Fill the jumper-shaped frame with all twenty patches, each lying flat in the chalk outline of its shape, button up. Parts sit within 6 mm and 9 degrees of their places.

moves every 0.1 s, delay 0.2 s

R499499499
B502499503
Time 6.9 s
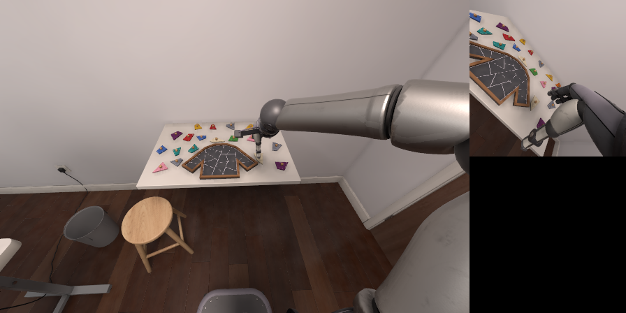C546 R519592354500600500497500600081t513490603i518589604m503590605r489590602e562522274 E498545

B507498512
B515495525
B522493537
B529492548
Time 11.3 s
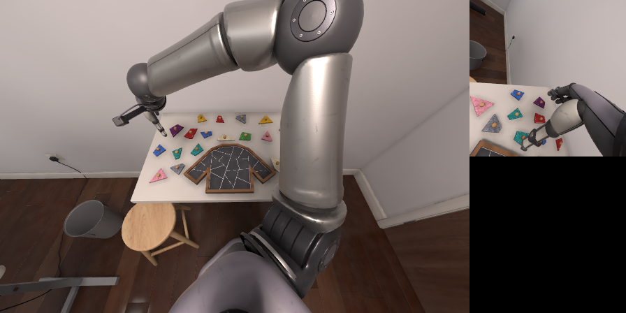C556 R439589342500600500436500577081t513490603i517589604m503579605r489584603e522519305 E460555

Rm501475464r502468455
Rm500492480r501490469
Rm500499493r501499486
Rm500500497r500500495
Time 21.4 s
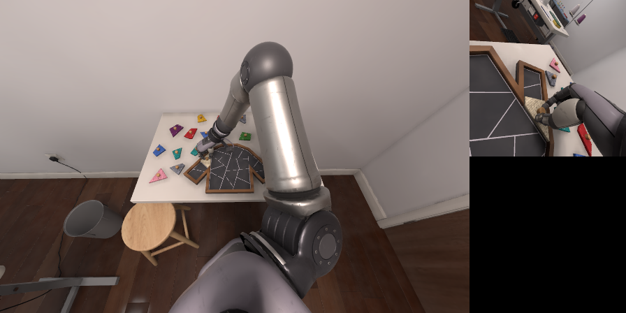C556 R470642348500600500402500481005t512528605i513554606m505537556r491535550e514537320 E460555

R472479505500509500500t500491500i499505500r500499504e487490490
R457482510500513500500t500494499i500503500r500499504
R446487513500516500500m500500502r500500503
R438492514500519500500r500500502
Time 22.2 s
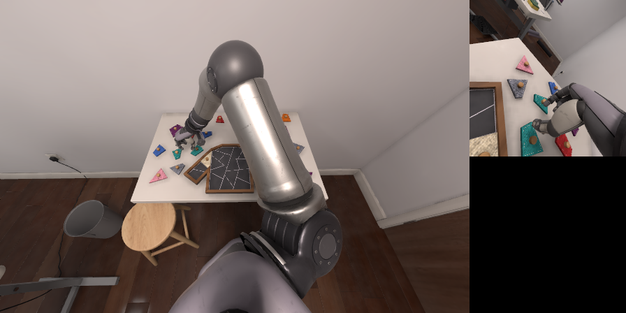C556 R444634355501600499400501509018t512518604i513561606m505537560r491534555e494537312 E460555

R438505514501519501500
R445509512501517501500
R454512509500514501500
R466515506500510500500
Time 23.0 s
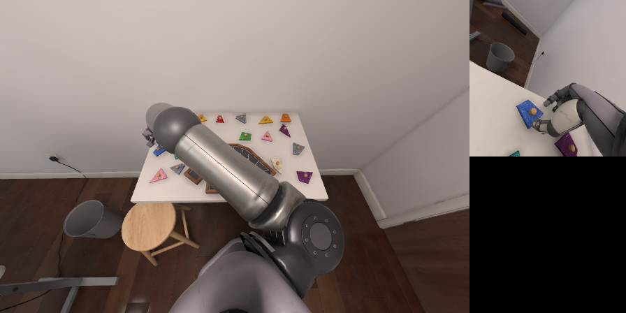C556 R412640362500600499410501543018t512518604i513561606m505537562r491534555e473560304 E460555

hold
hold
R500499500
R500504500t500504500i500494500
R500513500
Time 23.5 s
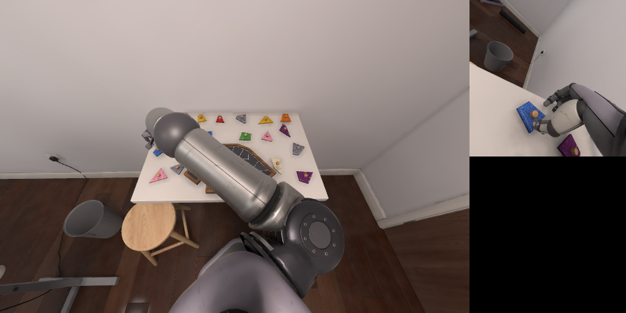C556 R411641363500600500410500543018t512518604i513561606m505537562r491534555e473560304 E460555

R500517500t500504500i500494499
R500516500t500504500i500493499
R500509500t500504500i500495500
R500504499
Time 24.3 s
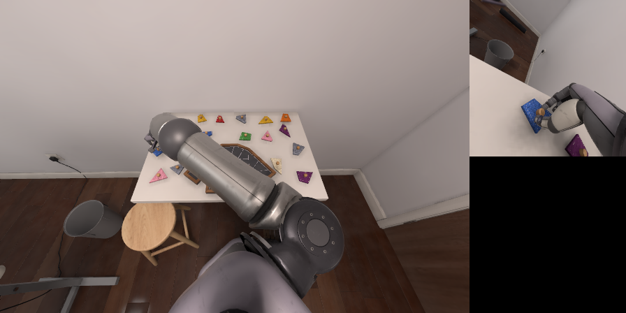C556 R411647363500600500410500543005t512526605i513550606m505537562r491534555e472565305 E460555

R505477495500503500500t501505498i501494497m500500498r500500498
R513467489500507500500i500497498m500500497e503457488
R527465479500515500500t500504499r500500498e509439481
R542467467500523501500m500500497r500500498
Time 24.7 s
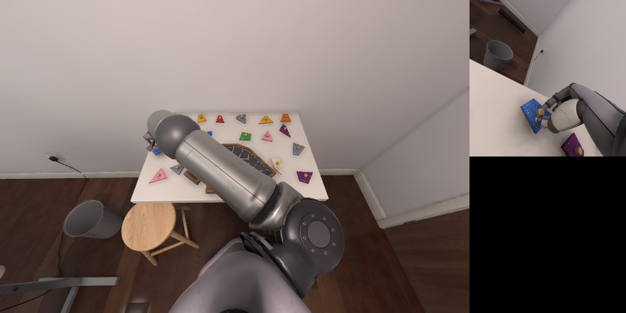C556 R413639361500600500412500547004t513526604i513549605m505537560r491534553e473558303 E460555

R555476459499531500500
R563485453499536499500
R564492451499540498500
R559495453500541499500t501505499i501496499r500501499
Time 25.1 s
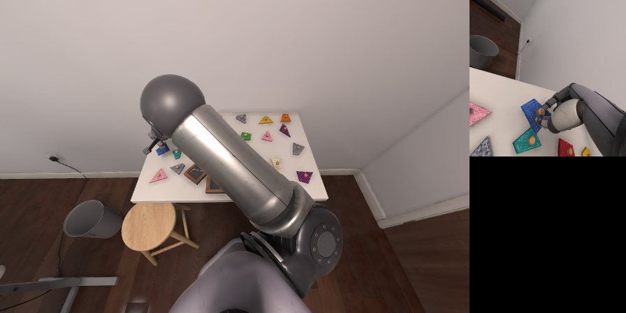C556 R428632351499600500431499572004t513526604i513549605m505537558r491534552e483535300 E460555

R554497458500543499500i501495499m500500499r500501498
R548499465500544499500
R543501473500544499500t500505499m500500498
R536505481500543499500
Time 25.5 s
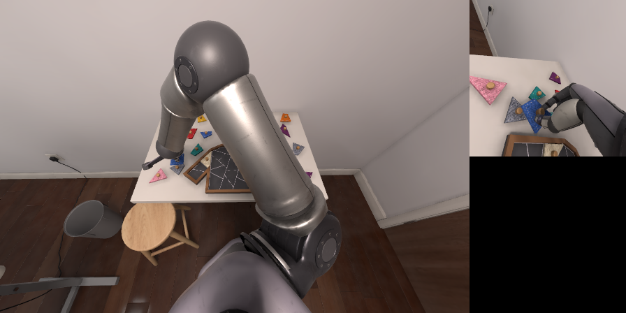C556 R449631335499600500479500598004t513526604i514549606m505537557r491535550e494525300 E460555

R529510486500540500500
R520516491500535500500
R513520495500527499500t500504499i500496499
R507522498500518499500m500500501
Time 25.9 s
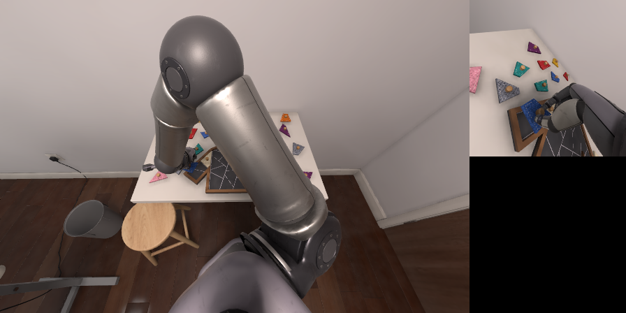C556 R457634331499600500519500598004t513526604i514549606m505537556r491535550e490525297 E460555

R503520499500510500500
R501513499500505500500r500500501
hold
hold
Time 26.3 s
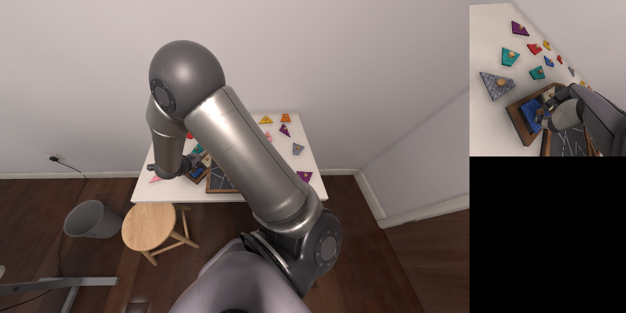C556 R459641330500600500535500594004t513526604i513549606m505537556r491535550e485530298 E460555

hold
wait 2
R501502500500498500500
R501504500500497500500
R501505500500497500500
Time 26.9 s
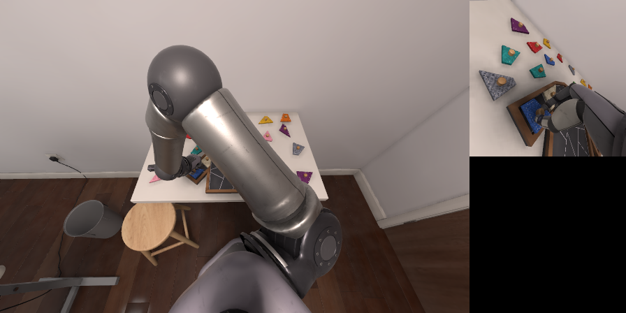C556 R459641331500600500535500594004t513526604i513549606m505537557r491535551e485531298 E460555

R501505500
R500505500
R500505499
R500505499
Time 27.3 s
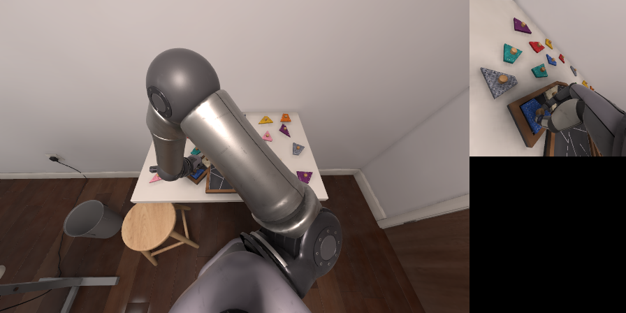C556 R460643331500600500533500594004t513526604i513549606m505537557r491535551e484532298 E460555

R500505499
hold
hold
hold
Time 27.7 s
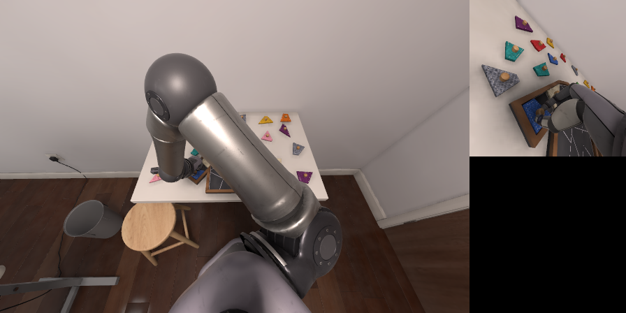C556 R460645331500600500533500595004t513526604i513549606m505537557r491535551e483533298 E460555

R500499500t500502499i500498499
R500498500t500501500i500499500
R500495500t500499500i500502500
R500491500t500497500i500503500
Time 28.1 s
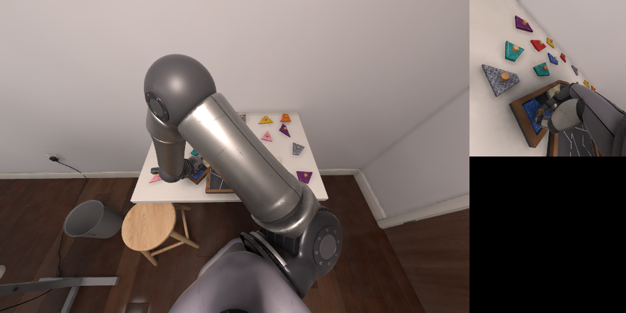C556 R460645331500600500533500595005t513526604i513549606m505537557r491535551e483533298 E460555

R498486500500499500500t500496500i499504500e510491501
R496481503500496500500t500492500i499510500m500500501r500500501e513488501
R488480511500489500500t500494500m500499503r500499503e513489503
R480481521500481500500t500497500m500499504r500499503e512492505
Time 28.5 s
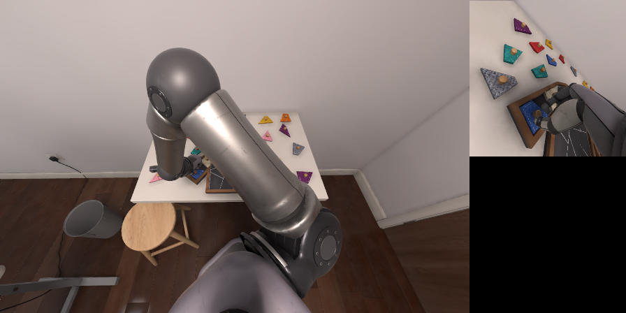C556 R459641331500600500531500595012t512521604i513554606m505537557r491535551e486530298 E460555

R470485531500472500500r500499503e511499510
R462490539500465500500m500500502e510506516
R459496543501462500500m500500502e507513521
R459501544501461501500r500500501
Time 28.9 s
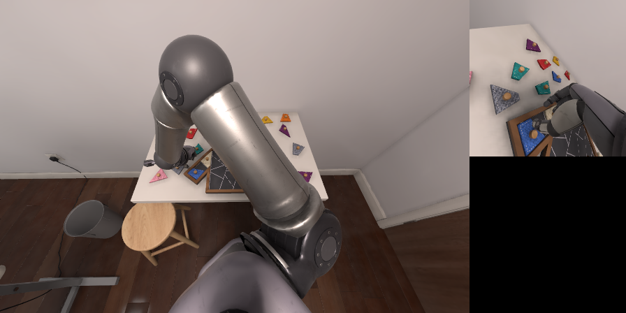C556 R449635342500600499498501600018t512518604i512561606m505536561r492534555e489529301 E460555

R463506539501465501500
R469509533501470501500
R477512524501478500500
R484514516500485500500
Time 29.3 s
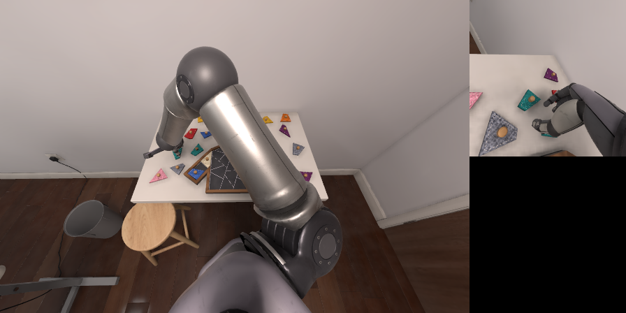C556 R438637354500600499463500593018t512518604i512561606m505536562r492534556e490537309 E460555

R491510508
hold
hold
hold
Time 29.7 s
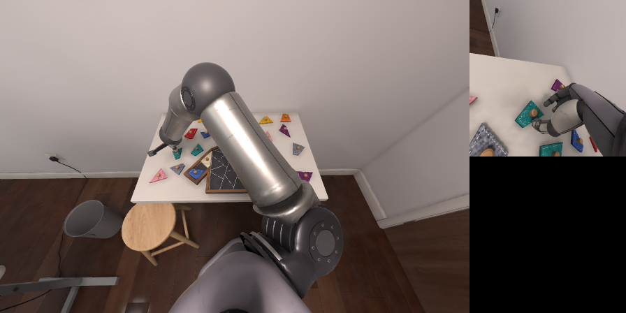C556 R434641358500600499451501587018t512518604i512561606m505536562r492534556e489542312 E460555

hold
R499509499t500505500i500493500
R499517499
R499519499501500500500t500505500i500492500
R499513499t500504500i501492500
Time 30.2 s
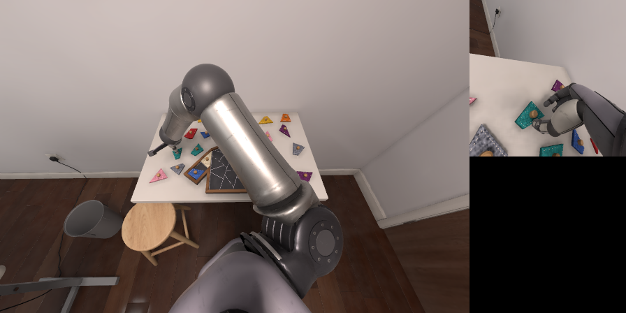C556 R433644358500600499451501587012t512521604i512556606m505536562r492534556e488544312 E460555

R500506499t500504500i501493500
Rt500504500i501492499
Rt500504500i501493499
R500500498t500503499i501495498
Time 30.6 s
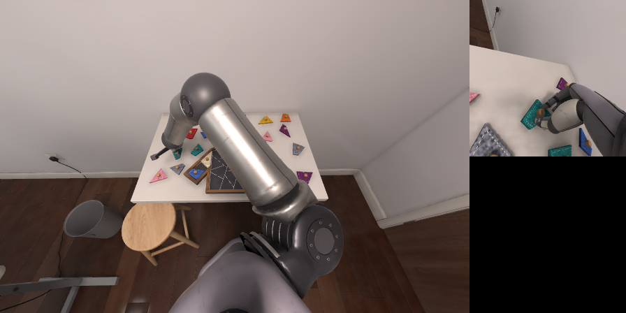C556 R433647359500600500451500587005t513525605i513550606m505536562r492534556e487546313 E460555

R500492499t501507498i501493498m500500498r500500498
R502482498500499500500m500500497
R508469497500495500500r500500497
R518462494500491500500t500505498m500500497
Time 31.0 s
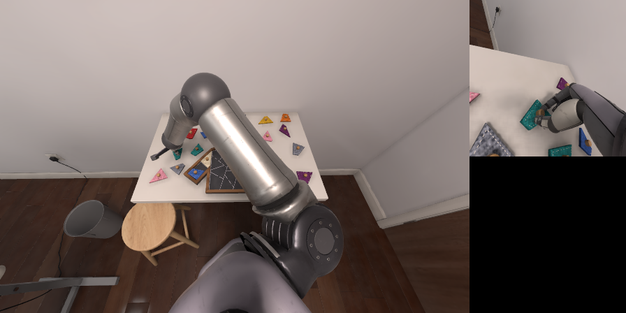C556 R433646358500600500451500587004t513525605i513548606m505536561r492534555e488545312 E460555

R536462490500483500500
R552468486500475500500m500500498r500500498
R565479481499468500500
R571489478499464500500t501506499m500501498r500501498
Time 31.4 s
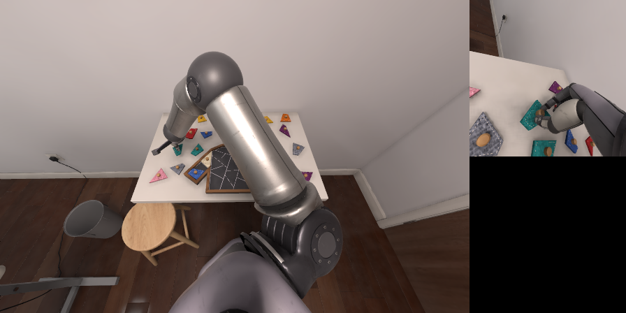C556 R441634357500600501440500580004t513525604i513547606m505536558r492534552e502533313 E460555

R573496476500462500500
R573499475500461500500
R574501474500461500500e559494488
R575501475499461499500e537487482
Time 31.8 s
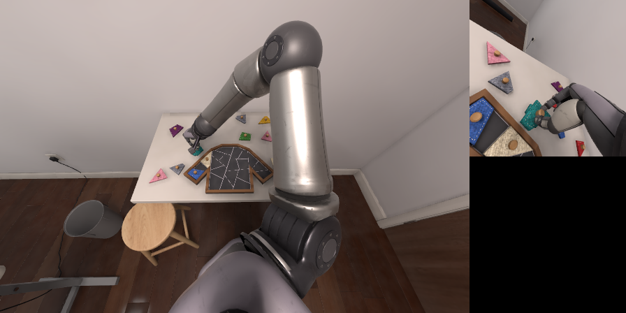C556 R467630349500600501411499545005t513525604i513547606m505537556r492535550e532531317 E460555

R575500477499461500500e516483480
R575500478500461500500e498481483
R576499479500461500500e484484488
R575499480500462500500e476488494
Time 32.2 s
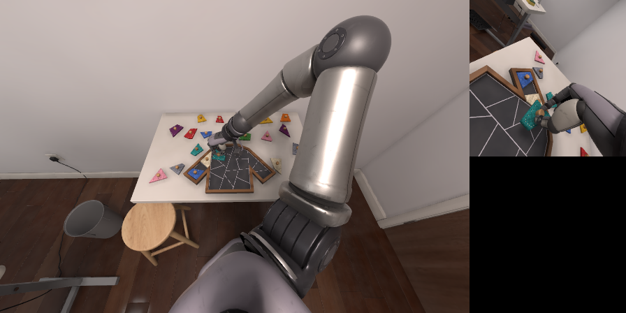C556 R492631341500600500400500500005t513525604i513547606m506537556r492535550e542526311 E460555

R573502481500463499500e472497503
R569507482500465499500e473505510
R559515484500470499500e475514517
R548520488500476499500e478521521
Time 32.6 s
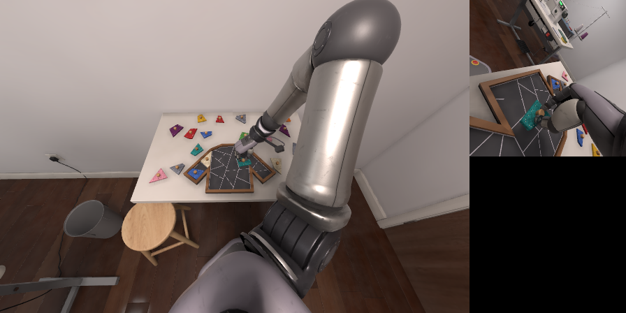C556 R517632334499600500409499458005t513525604i513547606m506537556r492535550e535524311 E460555

R532523492500484499500e482523521
R519522495500490499500e490521518
R509516497e496514511
R504508498e499507506
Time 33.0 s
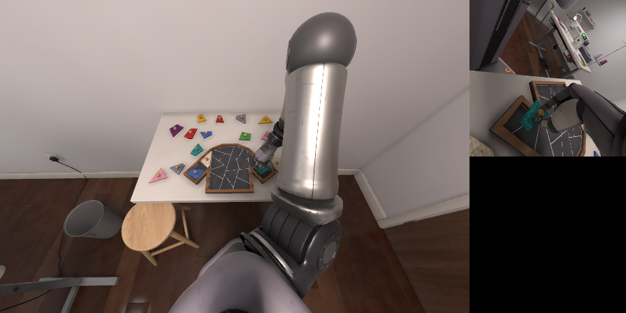C556 R529638331499600499420499440005t513525604i513547606m505537556r492535550e529530317 E460555

R501502499501499500500e500502502
hold
hold
hold
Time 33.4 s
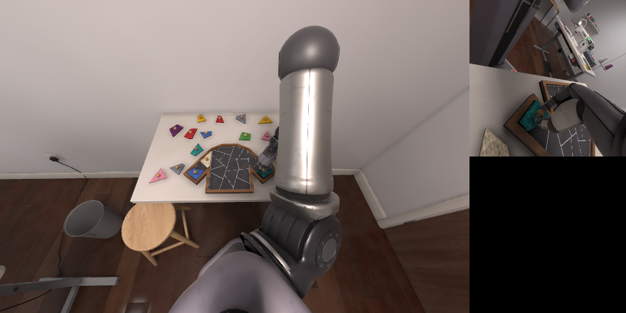C556 R531641330500600500422500438005t513525604i513547606m506537556r492535550e529532319 E460555

R499501499500498500500
R498503499500497500500
R498505499
R499505499
R500504499
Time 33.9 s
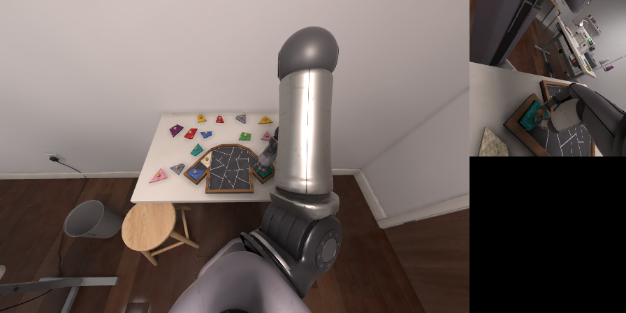C556 R530642330499600500424500436005t513525604i513547606m506537556r492535550e529533319 E460555

R500504499
R499505499
R499505499
hold
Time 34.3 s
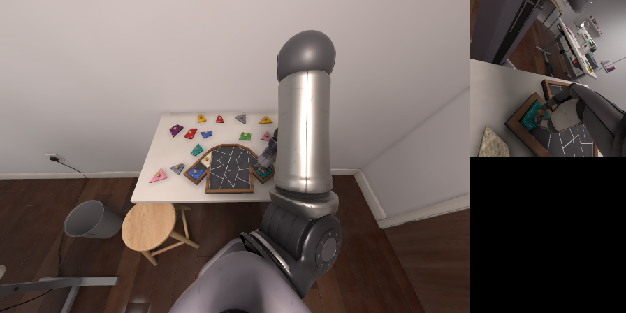C556 R531644330499600500424500435005t513525604i513547606m506537556r492535550e529534320 E460555

hold
hold
Rt500503499i500497499
R500499500t500501500i500501500
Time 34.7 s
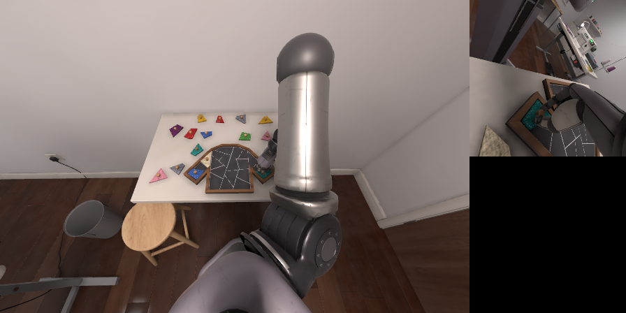C556 R530645330499600500424499435006t513524605i513547606m506537556r492535550e529535321 E460555

R500496500t500499500i500502500
R500492500t500497500i500503500
R500486499t500496500i499503500
R502483500t500492500i499511500m500500502r500500501
R509481506500501499500i499511499r500499503
R517482513500502499500t500498500r500499504
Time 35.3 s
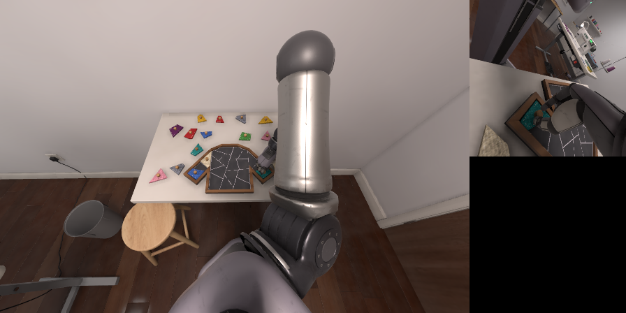C556 R531641330499600500424500435012t513520605i513553606m506537556r492535550e528532319 E460555

R527487520500503500500m500500502r500499504e513503501
R533493525500504500500i500501500e519511506
R533502524500505500500m500500502
R529508521m500500502e513521513
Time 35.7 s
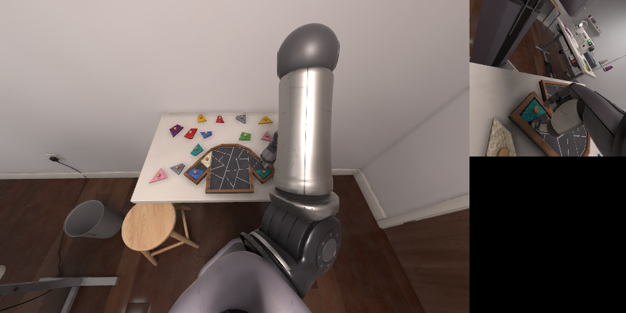C556 R537637335500600500422500437019t513517605i512561605m506537558r492533554e531533319 E460555

R520512515500503500500e506521513
R513513509m500500502e502519511
R507509505e500513507
hold
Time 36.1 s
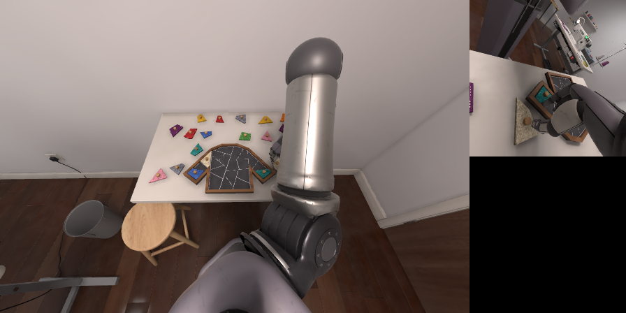C556 R546639342500600500420499441019t513518605i512561605m506537560r492533555e534539323 E460555

R500501500m500500501
hold
hold
hold
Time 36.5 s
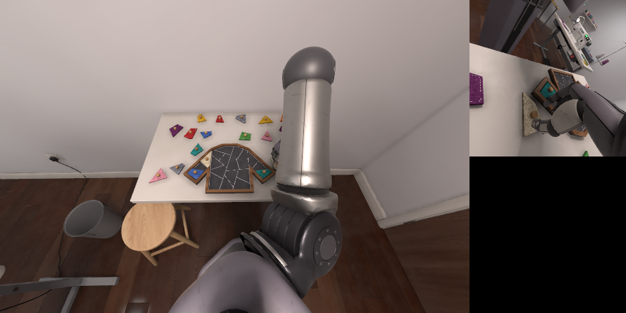C556 R547641343500600500419499441019t513518605i512561605m506537562r492533555e534541324 E460555

R500508499t500505500i500496500
R500516499i500495500
R500517499t500505500i500495500
R499513500t500505500i501495500
Rt500504500i501495500
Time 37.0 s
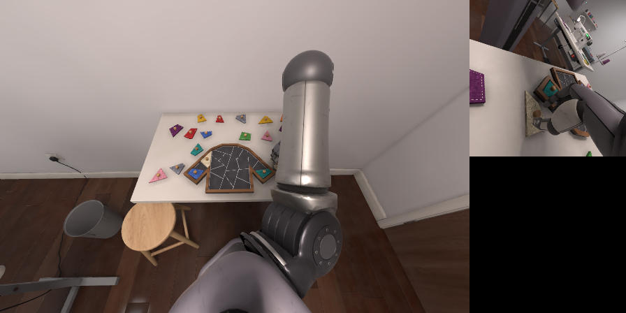C556 R547645343500600500419499441012t513522605i512557605m506537562r492533555e535544325 E460555

Rt500504500i501495500
R499501499t500505500i500495500
R499500499t500506500i500495500
R499493499t500506500i499500500
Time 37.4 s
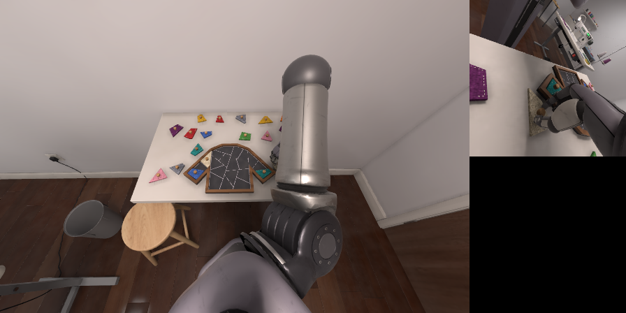C556 R547647343500600500419500441006t513526605i513552606m506537562r492533555e535545326 E460555

R499484500500501500500t500504499i500496499
R494472501500505500500t500506497i501492497m500500498r500501498
R488465502500510500500m500500497r500500497e492474487
R476464506500520500500t500507498i501491498e489471484
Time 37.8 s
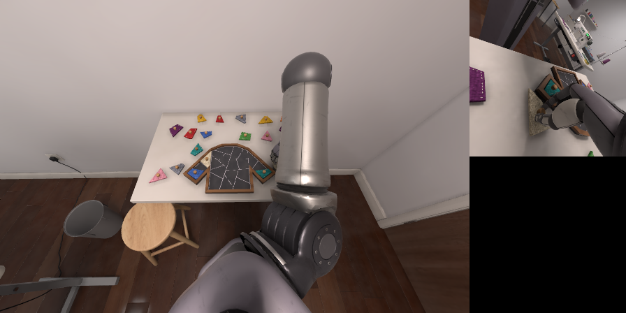C556 R547642343500600500418500442003t513528605i513551606m506537562r492534555e534542324 E460555

R466469511500529500500i501493498m500500497r500500498e487472483
R458478514500537500500t501508498r500501498e484476484
R453487516500541500500e483480485
R450493516500543500500m500500498r500501498e482482486
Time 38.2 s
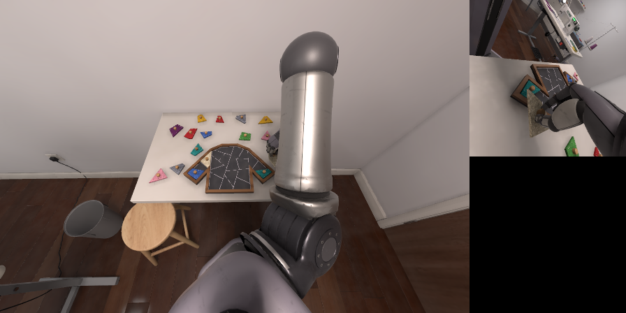C556 R537632347500600500405500468003t512527605i513549606m506537558r492534551e529532319 E460555

R449497516500544500500
R448498516500545500500
R448499517500545501500
R449499517500545501500
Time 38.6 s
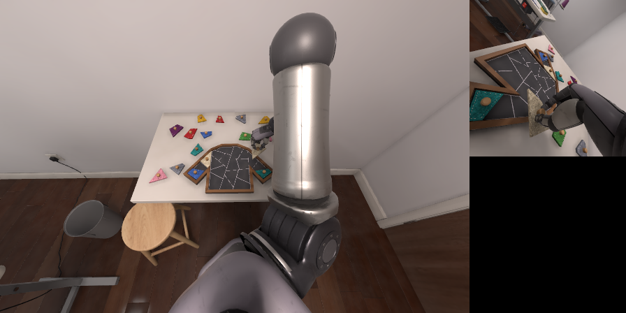C556 R520631352500600500402500519003t513528605i513550606m506537556r491535550e522527314 E460555

R450500516501544500500
R451503515500543500500
R454508514500540500500
R461515512500535500500
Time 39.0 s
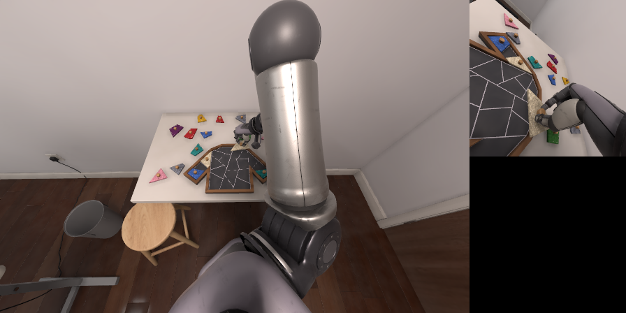C556 R503631359500600500424500565003t513528605i513550606m506537556r492535550e513524309 E460555

R469520509500528500500
R478522506501519501500
R487521503501511501500
R493514501
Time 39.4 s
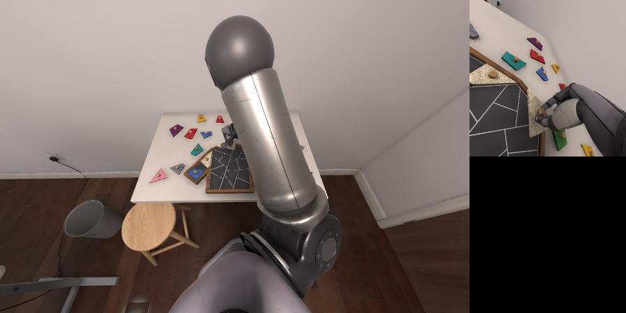C556 R492637362500600499451501587003t513528605i513550606m506537556r492535550e499529308 E460555

R497507500500502500500
hold
hold
hold
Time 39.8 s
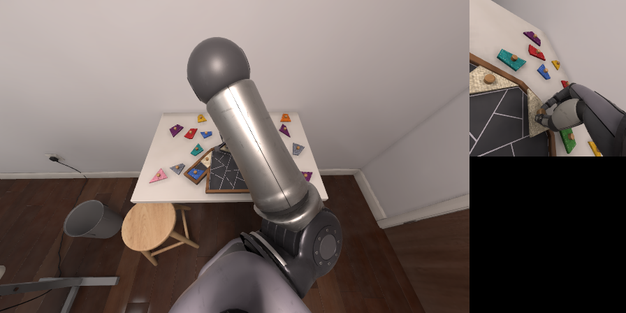C556 R490641363500600500455500590003t513528605i513550606m506537556r492535550e494532308 E460555

R500501498
R500503498
R500505498
R500504498501499500500
R500504499
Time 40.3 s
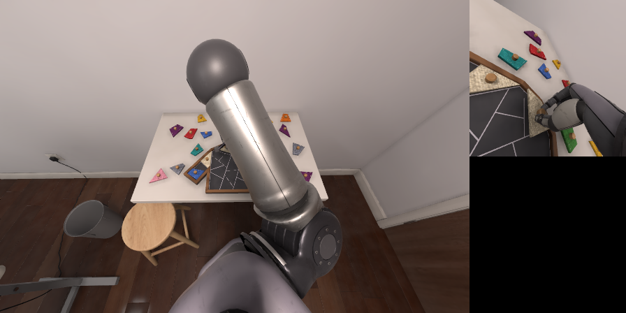C556 R490642362500600499456500590003t513528605i513550606m506537556r492535550e494533309 E460555

R500504499
R500505499500500500500
R499505499
hold
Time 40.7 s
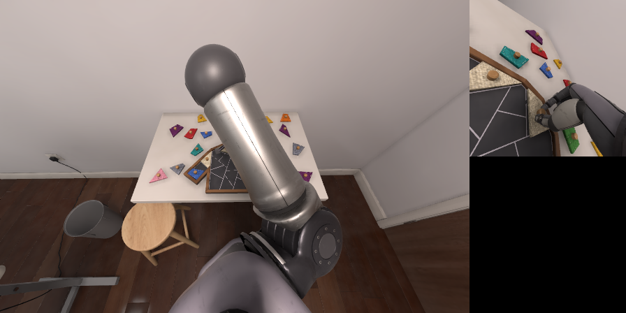C556 R490644362500600500455500589003t513528605i513550606m506537556r492535550e493535309 E460555

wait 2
Rt501506499i501495499
R500498499t500502500i500498500
R500495499t500499500i500501500
R500491499t500498500i500502500
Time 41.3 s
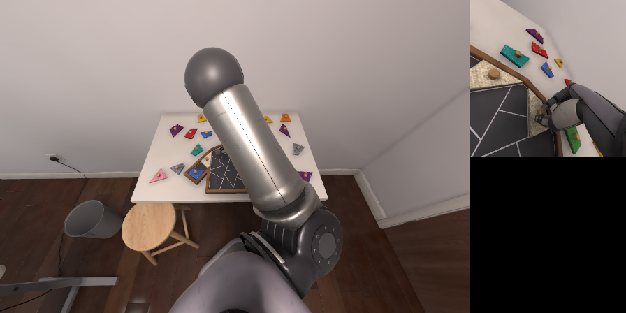C556 R490645362500600500455500589004t513527605i513550606m506537556r492535549e492536310 E460555

R501484502t500497499i500503499
R502478506t500496500i499504500
R507477518t500492500i499509500m500500502r500499503
R511478532t500494500r500499504
